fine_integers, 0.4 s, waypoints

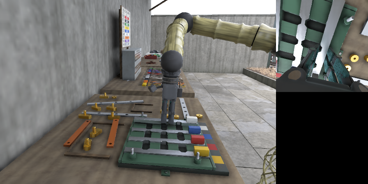R 684 -98 52, 3 -1 -100, -25 -97 0, 26. Base. Camera 907 664 373, -13 -96 -26, -99 13 1
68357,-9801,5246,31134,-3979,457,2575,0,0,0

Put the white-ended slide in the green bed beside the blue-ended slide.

68108,-9775,4843,31150,-3983,252,0,9,0,-1
